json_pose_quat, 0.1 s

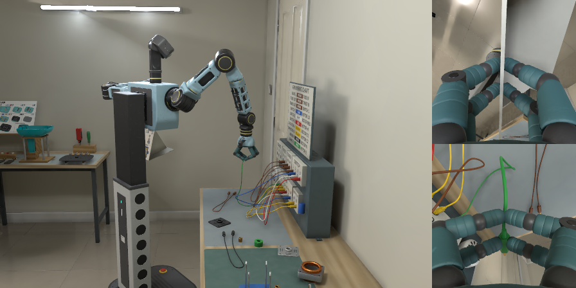R 339 -393 227, 4 2 -100, -49 87 0, 0, tips 19 -6 110, 19 7 110, -19 10 108, -19 -10 109. L 247 519 360, -25 0 -97, 97 0 -25, 0, tips 19 4 129, 19 -8 129, -19 -9 130, -19 3 129. Base. Camera -917 -1800 713, 59 78 -21, 80 -60 1
{"right": {"position": [0.339, -0.393, 0.227], "rotation": [0.021, -0.251, 0.968, 0.006], "gripper": 0.000, "thumb": [0.019, -0.006, 0.110], "index": [0.019, 0.007, 0.110], "middle": [-0.019, 0.010, 0.108], "ring": [-0.019, -0.010, 0.109]}, "left": {"position": [0.247, 0.519, 0.360], "rotation": [0.089, -0.703, -0.700, 0.090], "gripper": 0.000, "thumb": [0.019, 0.004, 0.129], "index": [0.019, -0.008, 0.129], "middle": [-0.019, -0.009, 0.130], "ring": [-0.019, 0.003, 0.129]}, "base": [0.000, 0.000, 0.000]}

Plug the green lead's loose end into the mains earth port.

{"right": {"position": [0.365, -0.361, 0.232], "rotation": [0.022, -0.097, 0.995, -0.001], "thumb": [0.019, -0.001, 0.105], "index": [0.019, -0.001, 0.105], "middle": [-0.019, 0.004, 0.104], "ring": [-0.019, -0.004, 0.105]}, "left": {"position": [0.247, 0.519, 0.361], "rotation": [0.090, -0.703, -0.700, 0.091], "thumb": [0.018, -0.014, 0.118], "index": [0.019, 0.025, 0.102], "middle": [-0.019, 0.029, 0.099], "ring": [-0.018, -0.030, 0.102]}}
